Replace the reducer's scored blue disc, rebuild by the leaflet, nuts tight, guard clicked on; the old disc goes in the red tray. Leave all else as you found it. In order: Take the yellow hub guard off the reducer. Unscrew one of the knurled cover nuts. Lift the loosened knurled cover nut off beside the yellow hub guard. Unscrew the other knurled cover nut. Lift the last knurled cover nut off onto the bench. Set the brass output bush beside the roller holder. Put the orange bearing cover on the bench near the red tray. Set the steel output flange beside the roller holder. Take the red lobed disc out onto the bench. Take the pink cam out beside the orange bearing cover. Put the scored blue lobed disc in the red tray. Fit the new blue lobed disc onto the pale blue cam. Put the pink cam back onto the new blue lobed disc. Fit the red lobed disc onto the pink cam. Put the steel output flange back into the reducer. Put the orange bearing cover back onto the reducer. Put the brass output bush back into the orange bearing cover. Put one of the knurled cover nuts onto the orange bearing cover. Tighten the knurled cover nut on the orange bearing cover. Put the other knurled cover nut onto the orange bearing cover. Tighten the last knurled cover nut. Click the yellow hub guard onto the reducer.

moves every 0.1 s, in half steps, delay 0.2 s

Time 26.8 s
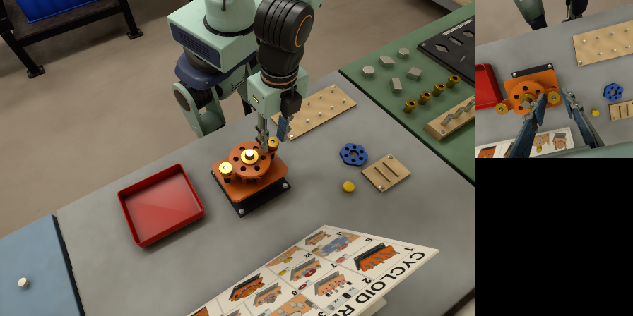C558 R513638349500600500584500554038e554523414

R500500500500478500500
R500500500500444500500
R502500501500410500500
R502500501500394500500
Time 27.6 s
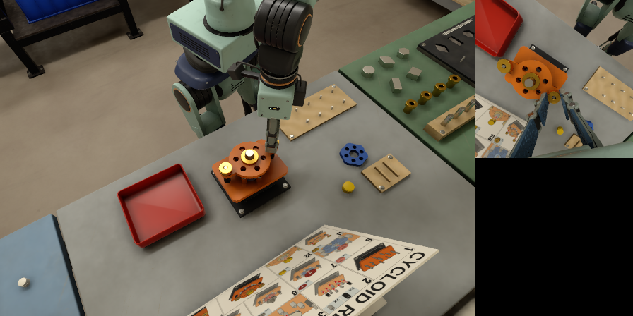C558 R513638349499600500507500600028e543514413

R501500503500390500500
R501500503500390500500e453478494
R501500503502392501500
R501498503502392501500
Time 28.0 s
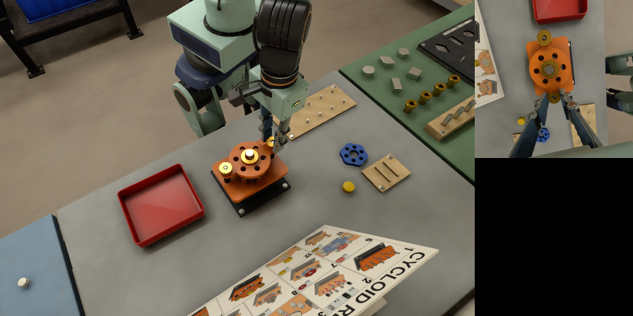C558 R513638349499600499431500572028e531508411

R500498504502390501500
R500498504502390501500
R500498504502392501500
R498498503502392501500
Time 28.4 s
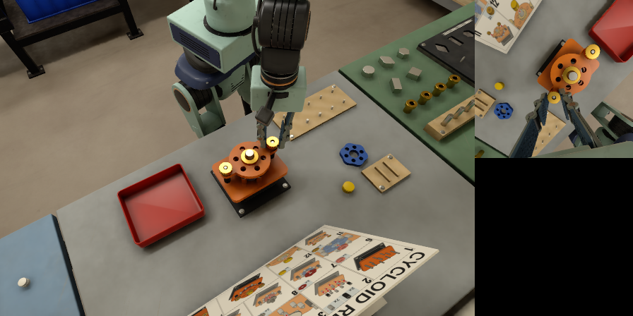C558 R514638349500600500400500498028e522504410

R498498503499390502500e477494496
R498498503499390502500
R498498503501390503500
R496498502501390503500
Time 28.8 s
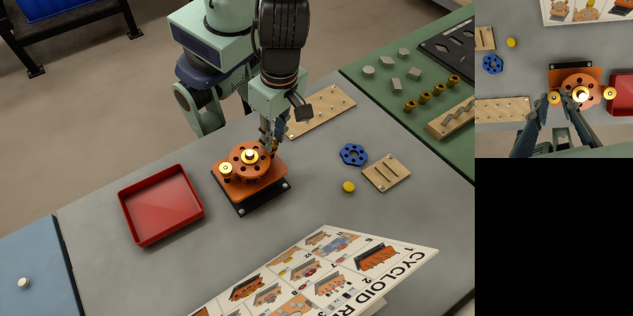C558 R514638349500600500434500425028e515502408

R496498502499390502500
R496498502499392502500
R496498502499392502500
R497498501499390502500
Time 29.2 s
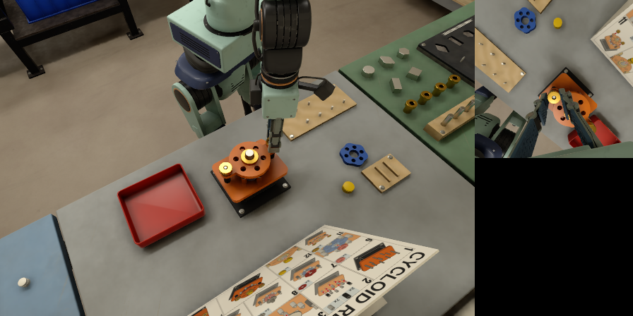C558 R514638349500600500511500401028e510501407

R496498500499390502500
R496498500499392502500
R496498500499398502500
R496498500500436500500
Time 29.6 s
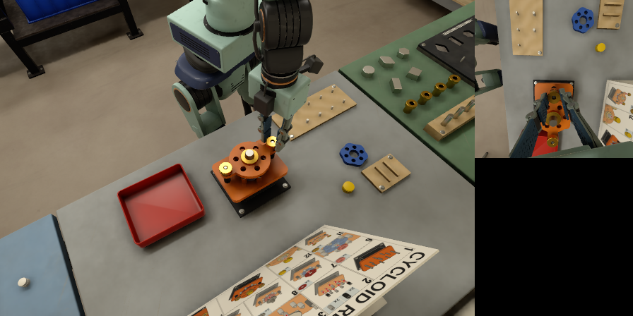C558 R514638349500600500581500442028e505500406

hold
hold
hold
R498498499499508502510
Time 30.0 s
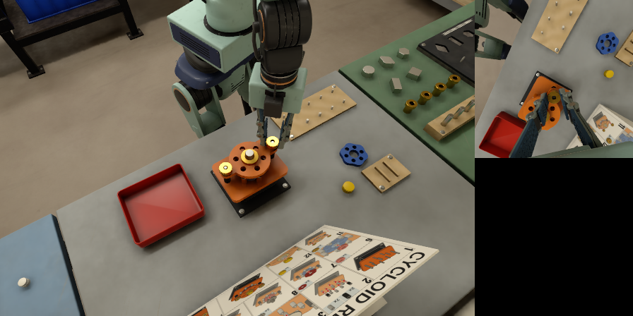C558 R514638349500600500597500476028e503500405

R498498499500522500500
R498498499500558500500e516502505
R500500500500592500500
R502500501500606500500
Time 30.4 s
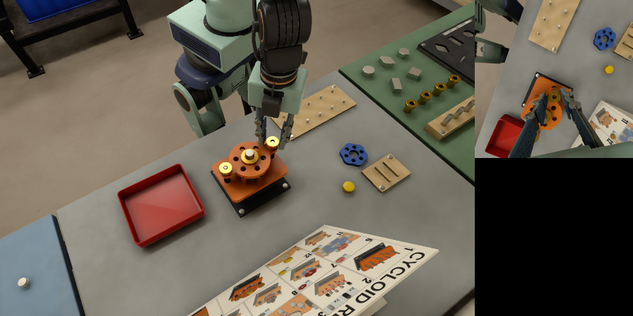C558 R513637349500600500593500464038e503500405

R497500501500610500500
R500502500501610498500
R502502501501608498500
R500500500500608500500
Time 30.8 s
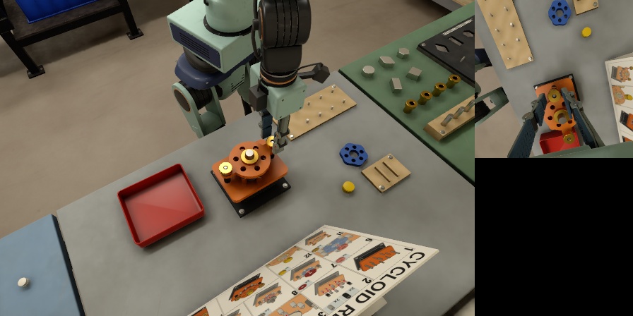C558 R513637349500600500539500408038e507500407

R500500500500610500500e529504505
R500500500501610498500
R500500500501608498500
R500502500500606500500
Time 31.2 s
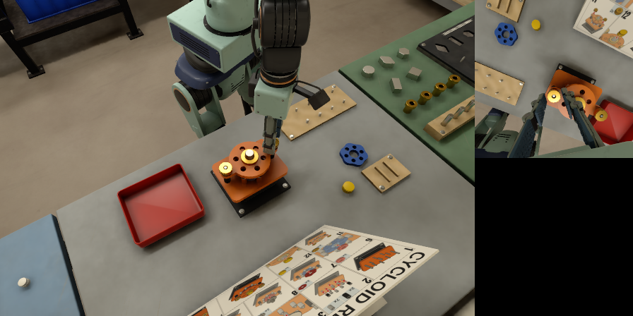C558 R514638349500600500448500415038e513501408

R502502501500608500500
R500500500501606498500e533510507
R498500499501610498500
R500500500500608500500
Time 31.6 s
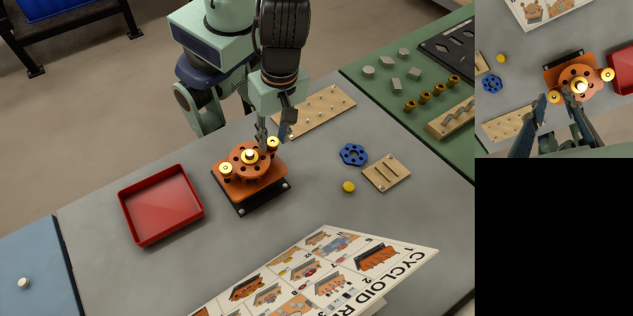C558 R514638349500600500405500470038e517502409

R500500500500606500500
R502502501501608498500
R502502501501608498500e550520506
R500500500500608500500
